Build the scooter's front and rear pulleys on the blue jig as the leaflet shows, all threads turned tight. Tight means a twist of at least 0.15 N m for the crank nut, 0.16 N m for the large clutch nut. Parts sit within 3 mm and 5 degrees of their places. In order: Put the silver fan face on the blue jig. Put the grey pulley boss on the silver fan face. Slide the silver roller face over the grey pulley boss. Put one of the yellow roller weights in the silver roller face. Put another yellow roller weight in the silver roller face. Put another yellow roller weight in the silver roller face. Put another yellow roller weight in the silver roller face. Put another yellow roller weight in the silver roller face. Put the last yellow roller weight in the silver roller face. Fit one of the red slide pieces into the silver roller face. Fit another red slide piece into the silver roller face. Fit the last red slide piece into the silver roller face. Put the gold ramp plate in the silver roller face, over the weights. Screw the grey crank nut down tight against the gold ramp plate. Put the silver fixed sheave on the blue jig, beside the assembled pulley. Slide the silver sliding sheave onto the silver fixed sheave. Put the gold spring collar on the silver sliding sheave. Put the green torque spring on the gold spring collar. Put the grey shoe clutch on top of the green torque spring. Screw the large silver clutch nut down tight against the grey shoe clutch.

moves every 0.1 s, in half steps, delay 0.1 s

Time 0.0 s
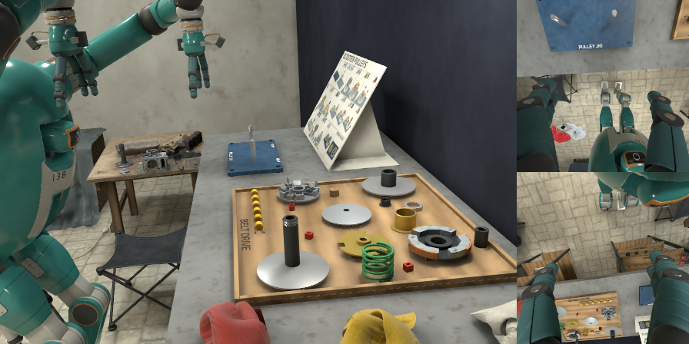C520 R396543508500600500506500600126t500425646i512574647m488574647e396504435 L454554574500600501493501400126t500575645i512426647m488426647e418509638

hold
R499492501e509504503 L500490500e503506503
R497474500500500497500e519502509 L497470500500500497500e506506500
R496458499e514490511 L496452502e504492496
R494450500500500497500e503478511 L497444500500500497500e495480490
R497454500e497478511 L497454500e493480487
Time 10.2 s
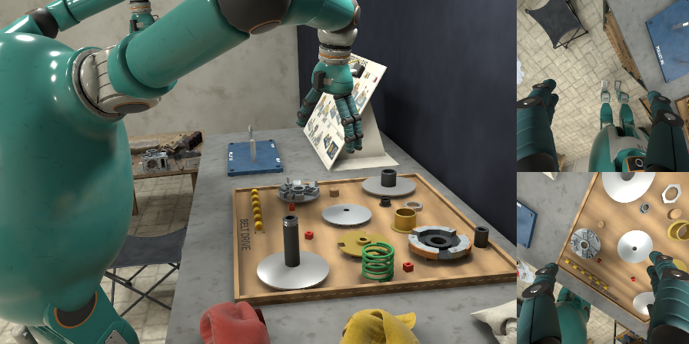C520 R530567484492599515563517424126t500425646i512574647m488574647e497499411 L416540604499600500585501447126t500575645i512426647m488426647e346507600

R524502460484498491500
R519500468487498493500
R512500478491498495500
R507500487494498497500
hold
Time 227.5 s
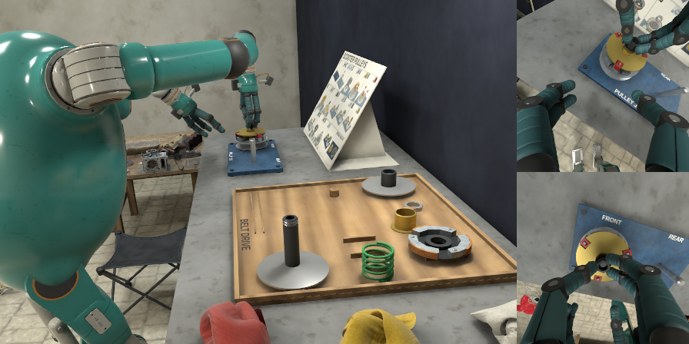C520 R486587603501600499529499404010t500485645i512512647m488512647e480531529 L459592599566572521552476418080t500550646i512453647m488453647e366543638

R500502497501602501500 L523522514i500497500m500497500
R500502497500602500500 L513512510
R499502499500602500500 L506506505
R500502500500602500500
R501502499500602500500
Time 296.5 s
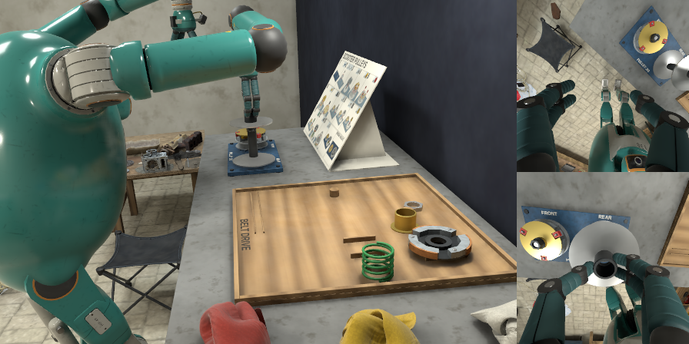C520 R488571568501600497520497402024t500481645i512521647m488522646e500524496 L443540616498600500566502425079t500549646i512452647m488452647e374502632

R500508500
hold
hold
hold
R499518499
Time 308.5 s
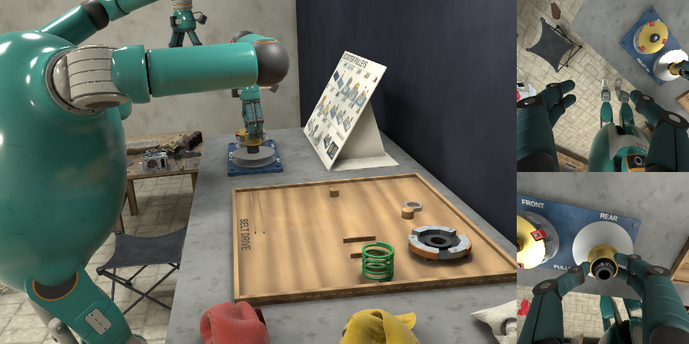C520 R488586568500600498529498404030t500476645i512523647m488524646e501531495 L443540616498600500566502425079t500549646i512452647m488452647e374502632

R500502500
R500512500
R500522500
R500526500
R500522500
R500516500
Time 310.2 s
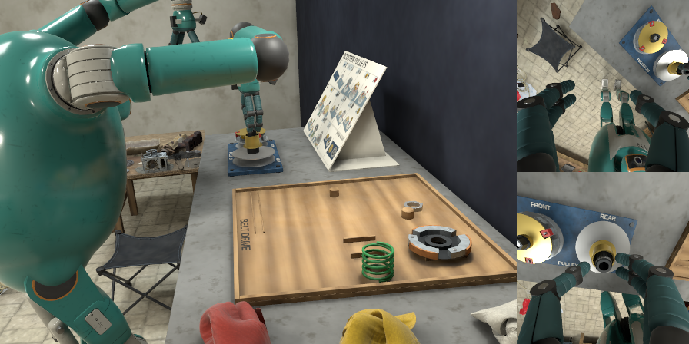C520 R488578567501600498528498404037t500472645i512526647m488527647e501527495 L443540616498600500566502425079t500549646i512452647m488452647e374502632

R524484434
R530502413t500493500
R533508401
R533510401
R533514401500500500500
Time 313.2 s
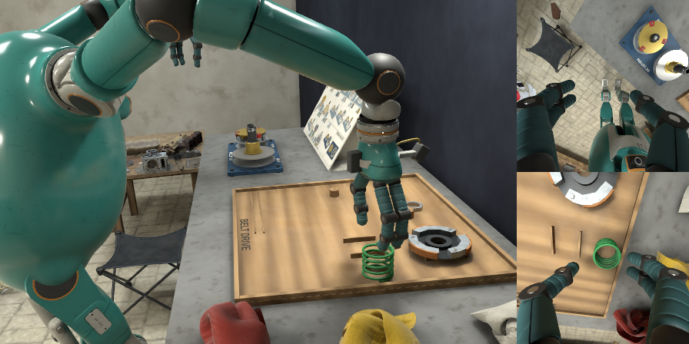C520 R538590419498600501528501404069t500456645i512543647m488543647e471501413 L443540616498600500566502425079t500549646i512452647m488452647e374502632

R499510501
hold
R500500500
hold
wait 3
R501516501t500505500i500495500m500495500
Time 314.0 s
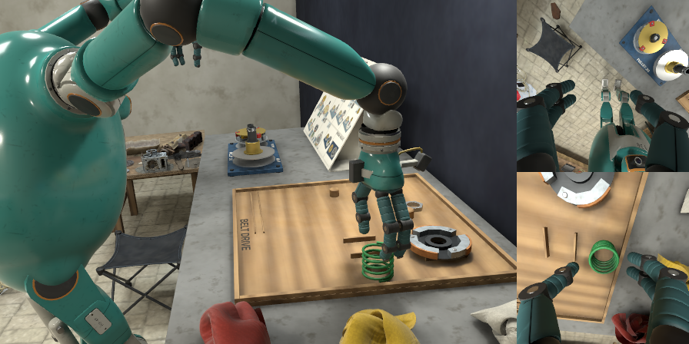C520 R539593418499600500528501404069t500456645i512543647m488543647e472502413 L443540616498600500566502425079t500549646i512452647m488452647e374502632

R501532501
R500532500t500505500m500495500
R501520499501500499500t500505500i500495500m500495500
R500510500t500505500i500495500m500495500
Rt500505500i500495500m500495500
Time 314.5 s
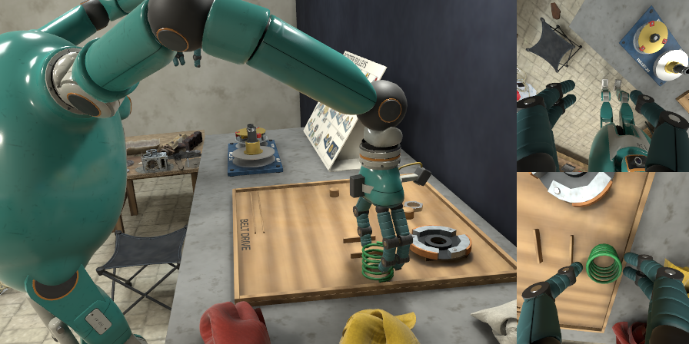C520 R539599418499600501528501404057t500463645i512537647m488537647e474504414 L443540616498600500566502425079t500549646i512452647m488452647e374502632

Rt500505500i500495500m500495500
Rt500505500i500495500m500495500
Rt500505500i500494500m500495500
Rt500505500i500494500m500499500
Rt500501500i500499500
Rt500504499i500497499m500496499
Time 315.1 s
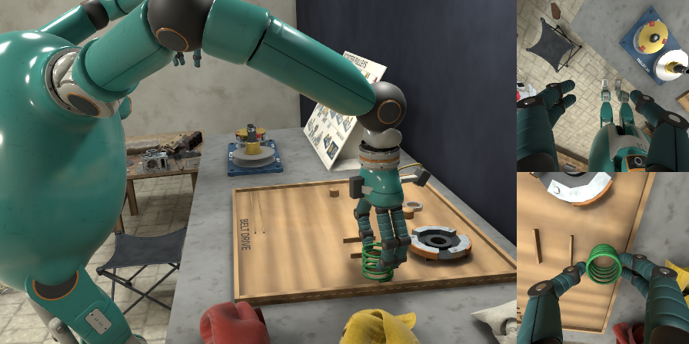C520 R539599418499600501528501404045t500469646i512530647m488532647e474504414 L443540616498600500566502425079t500549646i512452647m488452647e374502632

Rt500508498i500493498m500492498
Rt500512497i500491498m500490498
hold
Ri500491498
R500496500
R500478500
R499458507
R491454530
R480462556
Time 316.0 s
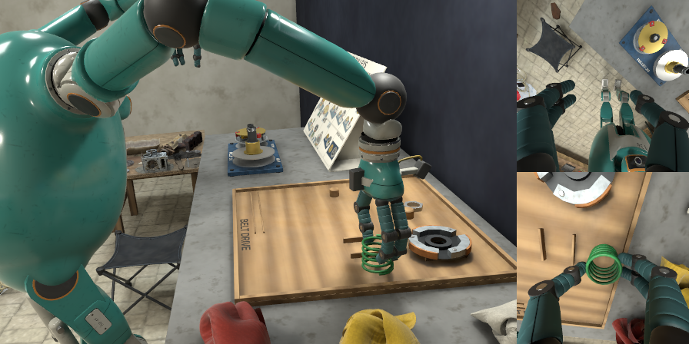C520 R539593420499600501528501404043t500470645i512529647m488530646e471501413 L443540616498600500566502425079t500549646i512452647m488452647e374502632

R472474579
R469482594e489492495
R467488599500500500500e496500496
R467490599501500499500
R465492599
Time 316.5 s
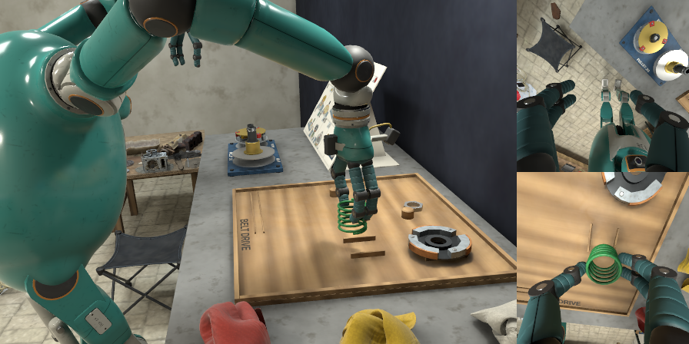C520 R532587441500600500528500404043t500470645i512529647m488530646e469498412 L443540616498600500566502425079t500549646i512452647m488452647e374502632

R466488600
R466488597500500500500
R466486597
R466484597
R466484597501500499500
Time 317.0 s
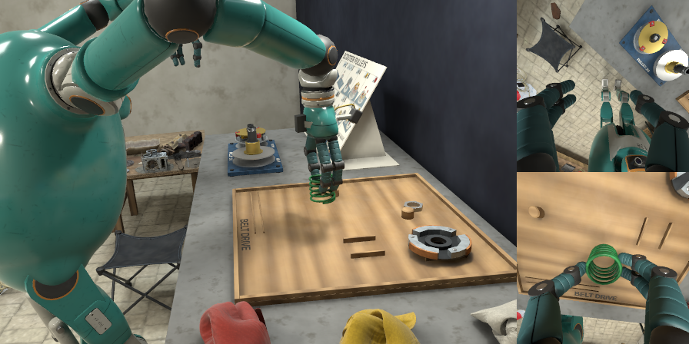C520 R522584468501600500528499404043t500470645i512529647m488530646e474501415 L443540616498600500566502425079t500549646i512452647m488452647e374502632

R466484597
R466482597
R466482597
R466482597500500500500e554536559
R466482597
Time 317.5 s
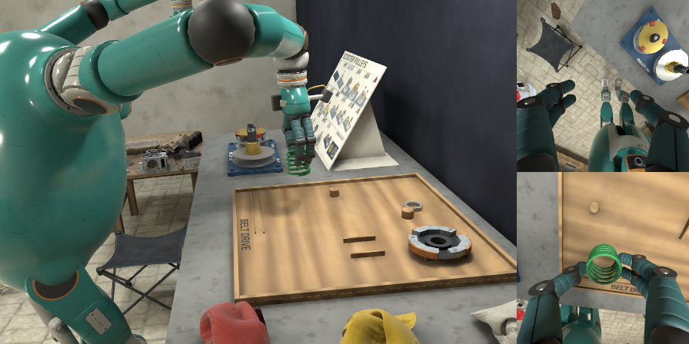C520 R513579495502600500529499404043t500470645i512529647m488530646e486511424 L443540616498600500566502425079t500549646i512452647m488452647e374502632

R465482599501500499500
R466480597
R467482596
R466482597500500500500
R466480597
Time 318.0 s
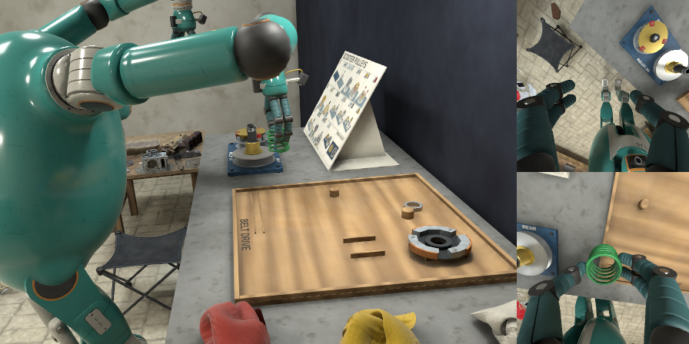C520 R503574521503600500528499404043t500470645i512529647m488530646e500520447 L443540616498600500566502425079t500549646i512452647m488452647e374502632

R466478597500500497500e516502603
R466478597
R466478597
R466482594
R469486591
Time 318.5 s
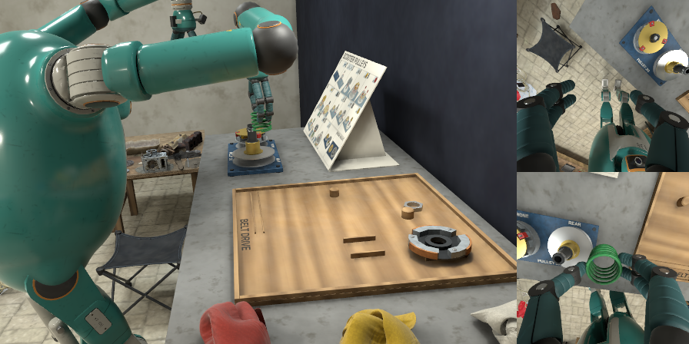C520 R494568549505600499528498404043t500470645i512529647m488530646e504522476 L443540616498600500566502425079t500549646i512452647m488452647e374502632

R470496584
R480518559
R491538530501500499500
R497548509
R499546501
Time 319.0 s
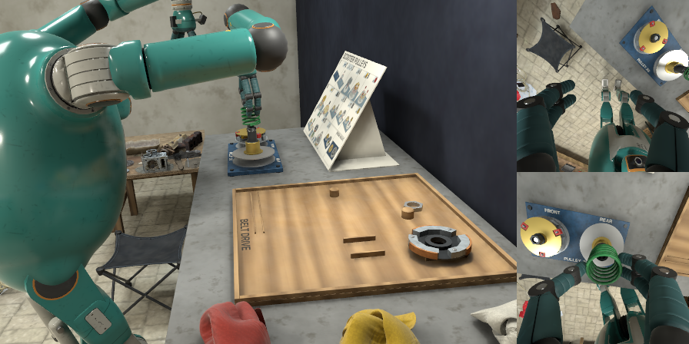C520 R488571567505600499528498404043t500470645i512529647m488530646e500524495 L443540616498600500566502425079t500549646i512452647m488452647e374502632

R500536500
R500522500
hold
R500502500
hold
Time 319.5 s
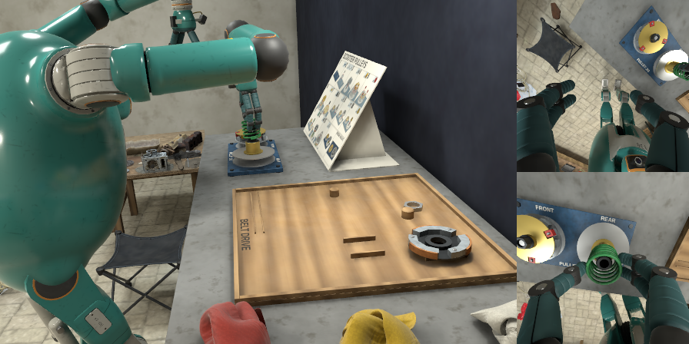C520 R488579568505600500528498404043t500470645i512529647m488530646e501528495 L443540616498600500566502425079t500549646i512452647m488452647e374502632

hold
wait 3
R501508499500500503500
R501516499
R500518500500500503500
R500514500
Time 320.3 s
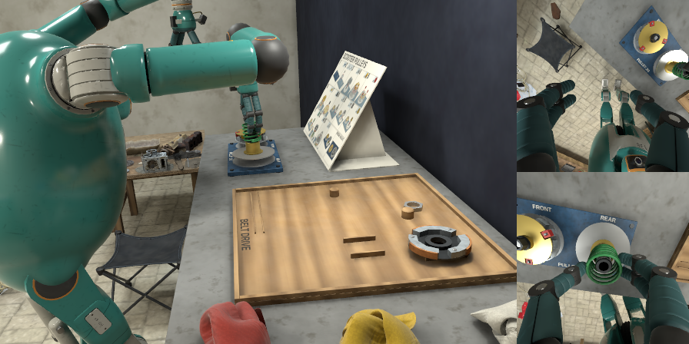C520 R488581567504600500528499404043t500470645i512529647m488530646e501529494 L443540616498600500566502425079t500549646i512452647m488452647e374502632

R500508500
R500502500
hold
R500500500
R500502500
R500516500
R500530500
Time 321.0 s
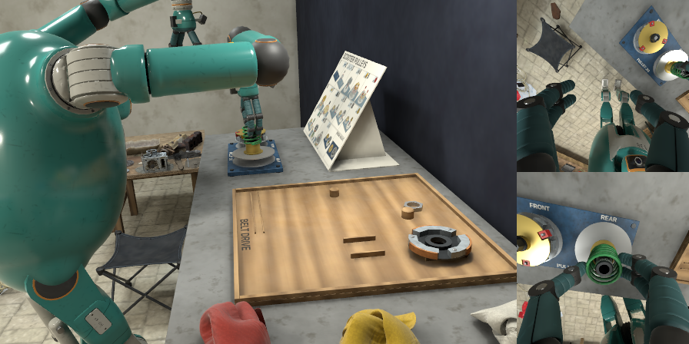C520 R488583568503600500528499404043t500470645i512529647m488530646e501531494 L443540616498600500566502425079t500549646i512452647m488452647e374502632

R500530500
R500520500
R500510500
hold
hold
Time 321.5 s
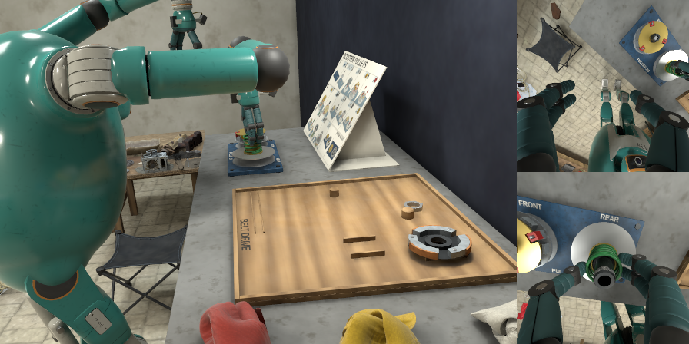C520 R488589568503600500528499404043t500470645i512529647m488530646e501534494 L443540616498600500566502425079t500549646i512452647m488452647e374502632

hold
Rt500506498i500496499m500496499
R500498500t500499500i500499500m500499500
R500476500t500498500i500502500m500501500
R501450499t500497500i500503500m500503500
R504430493t500497500i500504500m500504500
R511426480t500493500i500508500m500508500
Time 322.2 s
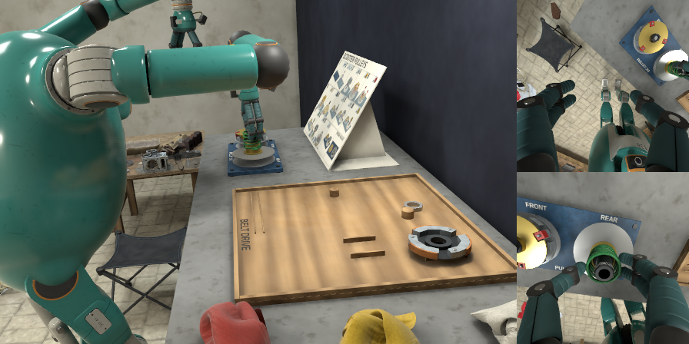C520 R488584567503600500528499404047t500467645i512531647m488532646e501531494 L443540616498600500566502425079t500549646i512452647m488452647e374502632

R526446455500498500500t500485500i500515500m500515500
R542474432t500478500i500522500m500522500
R551498417499498501500t500475500i500526500m500526500
R554510411t500483500i500520500
R554518411499498501500t500488499i500512499
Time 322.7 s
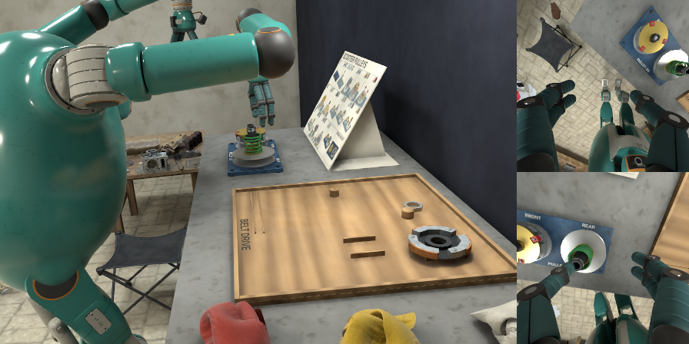C520 R496572553503600500530499405091t500445646i512553647m488554647e504525480 L443540616498600500566502425079t500549646i512452647m488452647e374502632

R554520411500496500500t500495500
R554520411t500497500
R556520412500498500500
R556520412499498501500e482486423
R556518412e478480427
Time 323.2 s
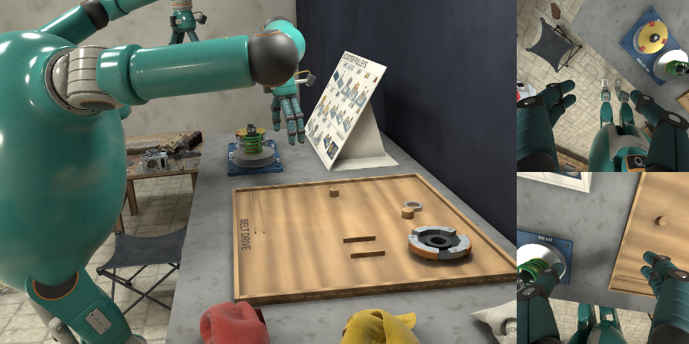C520 R512578528503600500532499405113t500434646i512565647m488564647e502524454 L443540616498600500566502425079t500549646i512452647m488452647e374502632

R556516412500498500500
R555516409500498500500
R554516411
R556516412500498500500
R557516411500496500500
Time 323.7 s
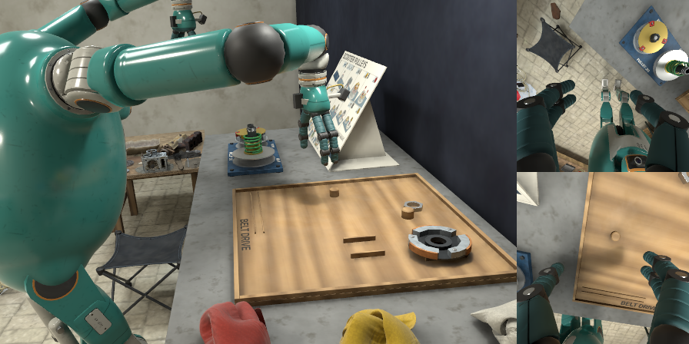C520 R527583504501600500533500406114t500434646i512565646m488564647e495520435 L443540616498600500566502425079t500549646i512452647m488452647e374502632

R555516409
R554516411500498500500
R556514412
R557512411499498501500
R554512411
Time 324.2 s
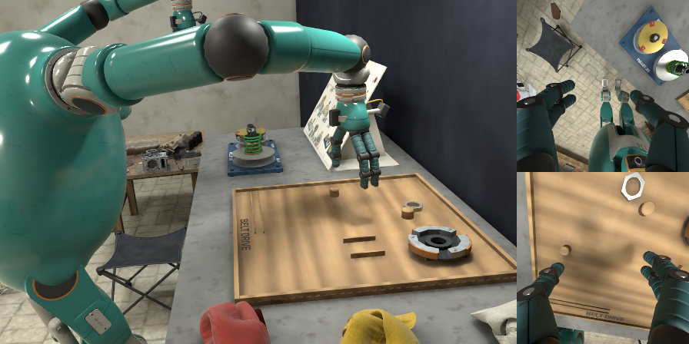C520 R542587479501600501536501407114t500434646i512565646m488564647e489516426 L443540616498600500566502425079t500549646i512452647m488452647e374502632

R555512409500498500500
R555508409
R554508411499498499500
R553510409497496500500
R553512412
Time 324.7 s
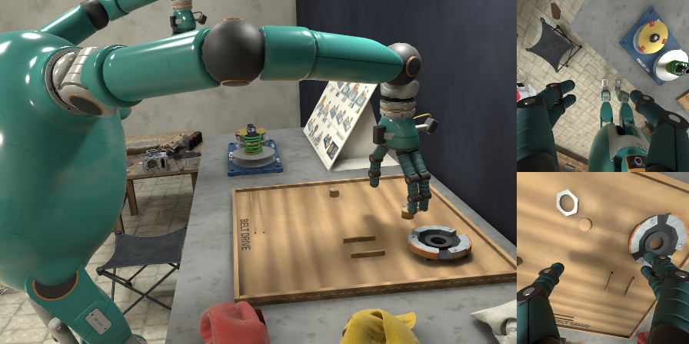C520 R557590454499600501537501407114t500434646i512565646m488564647e489519426 L443540616498600500566502425079t500549646i512452647m488452647e374502632

R551514417499498499500
R538522437
R523528461
R512524481
R505518494
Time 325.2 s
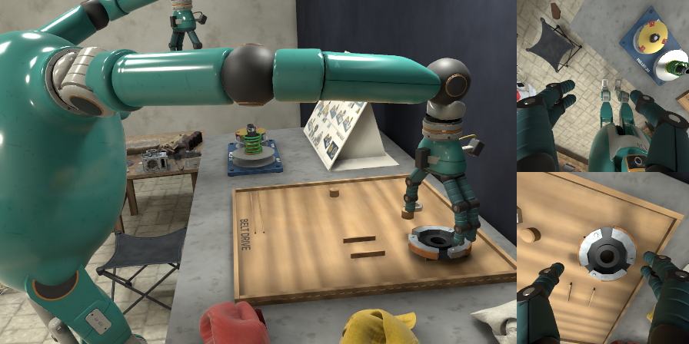C520 R568596435499600501539501408114t500434646i512565646m488564647e495528433 L443540616498600500566502425079t500549646i512452647m488452647e374502632

R500510500
R500504500
hold
hold
hold
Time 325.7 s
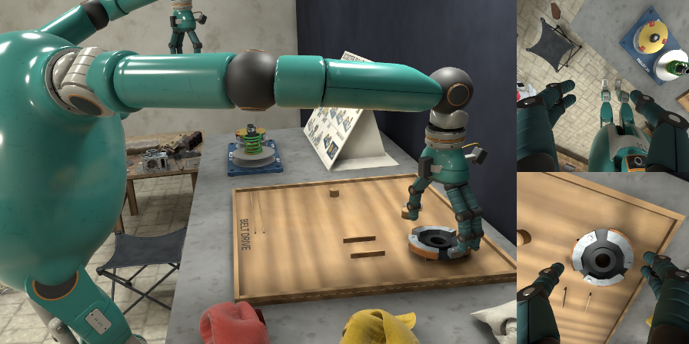C520 R569598434499600500539500408114t500434646i512565646m488564647e495530434 L443540616498600500566502425079t500549646i512452647m488452647e374502632

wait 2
R499512501501498501500
R499526501
R500526500
R500516500
R499508501
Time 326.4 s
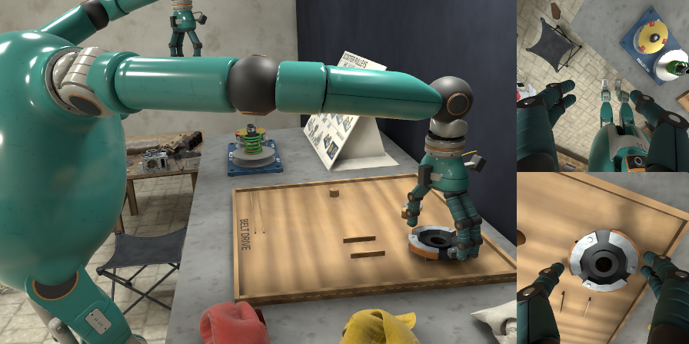C520 R569602434499600501540501408114t500434646i512565646m488564647e496532435 L443540616498600500566502425079t500549646i512452647m488452647e374502632

R500504500
hold
hold
Rt500506500i500495500m500496500
Rm500495500
Ri500495500m500495500
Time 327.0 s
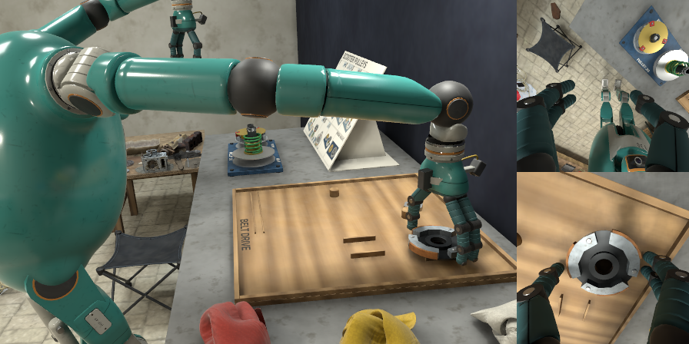C520 R569603434499600501540501408112t500435646i512564647m488564647e496533435 L443540616498600500566502425079t500549646i512452647m488452647e374502632

Rt500502500i500495500m500495500
Rt500501500i500495500m500495500
Rt500502500i500499500m500495500
Rt500498500m500495500
Rm500495500
Rt500513501i500488501m500491501
Rt500528500i500478501m500480500
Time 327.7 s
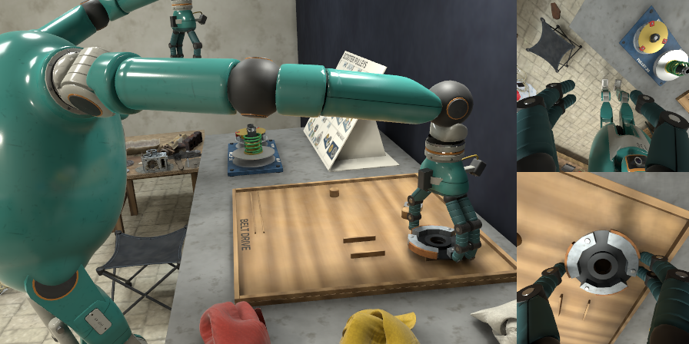C520 R569603434499600501540501408101t500438646i512559646m488555646e496533435 L443540616498600500566502425079t500549646i512452647m488452647e374502632

Rt500540497i500470499m500471499
hold
Rt500538497i500468499m500469498
hold
Ri500469499
R499496501
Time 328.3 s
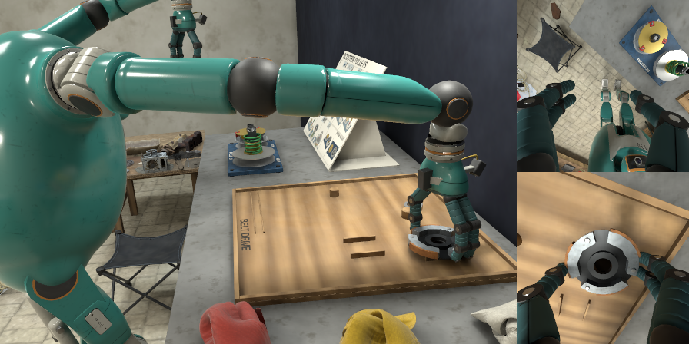C520 R569603434499600501540501408095t500442646i512554647m488553647e496533435 L443540616498600500566502425079t500549646i512452647m488452647e374502632

R497480506
R493462513
R477456539e484452471
R459462566
R449472583
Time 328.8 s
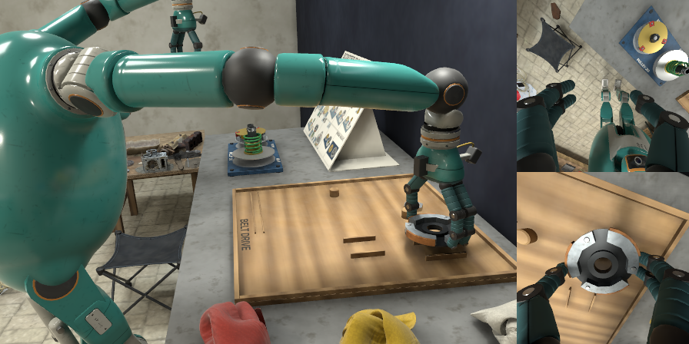C520 R567597439499600501540501408095t500442646i512554647m488553647e493527431 L443540616498600500566502425079t500549646i512452647m488452647e374502632

R445482591
R446486592
R445484594501498501500
R443484592
R445484591
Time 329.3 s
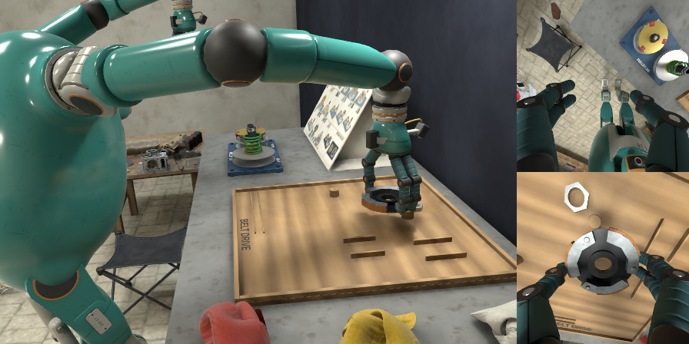C520 R552592463499600500540500408095t500442646i512554647m488553647e489518426 L443540616498600500566502425079t500549646i512452647m488452647e374502632

R445482591
R445480591
R446478589
R443478589
R444478588e519506532
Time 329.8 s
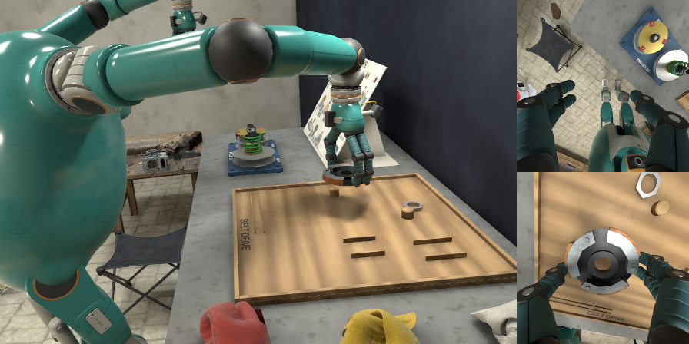C520 R537588488499600500540500409095t500442646i512554647m488553647e491519429 L443540616498600500566502425079t500549646i512452647m488452647e374502632

R445478591e524508542
R446480589e525512549
R443478589
R444478588t500539496i500472498
R446478589
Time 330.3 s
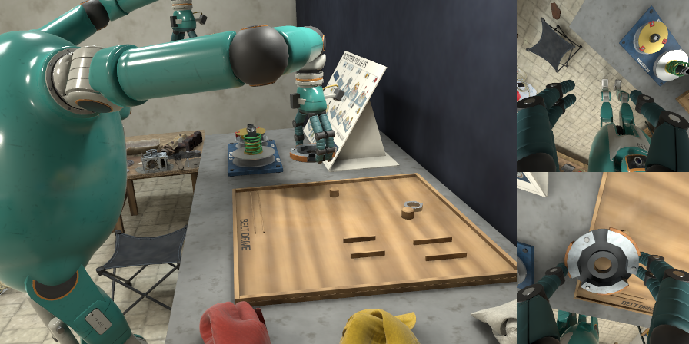C520 R521582512499600500540500409095t500442646i512554647m488553647e498522441 L443540616498600500566502425079t500549646i512452647m488452647e374502632

R445476591
R443474589501500499500
R444474588
R446474589
R446476589
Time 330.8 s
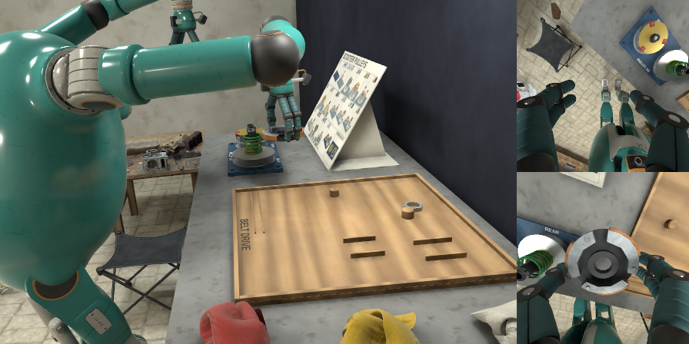C520 R506576537501600500540500409094t500442646i512554647m488553647e503525462 L443540616498600500566502425079t500549646i512452647m488452647e374502632

R446478589
R446482589500498500500e491492594
R449488583
R459502563
R476516540
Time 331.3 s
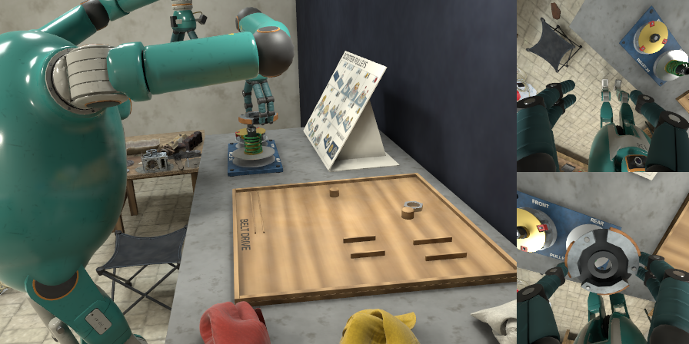C520 R492572562501600500541500409094t500442646i512554647m488553647e502525488 L443540616498600500566502425079t500549646i512452647m488452647e374502632

R489520520
R496516504501500501500
R499508499
hold
hold
